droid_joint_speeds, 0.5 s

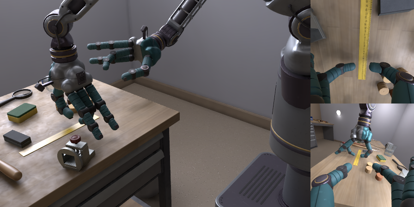R joints -8 74 17 84 78 44 -72, 660 463 926, -5 98 -17, 97 9 21, 75, tips 0 -53 232, 37 164 207, 0 50 235, -37 164 207. L joints 23 42 -27 77 3 50 139, 616 713 828, 0 0 -100, 100 5 0, 44, tips 0 37 208, 37 -164 207, 0 -35 211, -37 -162 209. Torso joints 29. Camera -296 1253 1423, 61 -64 -47, -74 -67 -5

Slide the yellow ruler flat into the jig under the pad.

[0.00, 0.00, 0.00, 0.00, 0.00, 0.00, 0.00, 0.63, 0.000, 0.000, 0.000, 0.000, 0.000, 0.000, 0.000, 0.000, 0.000, 0.000, 0.000, 0.000, 0.02, 0.04, 0.00, -0.02, 0.02, -0.02, 0.01, 0.78, 0.000, 0.000, 0.000, 0.000, 0.000, 0.000, 0.000, 0.000, 0.000, 0.000, 0.000, 0.000, 0.000]
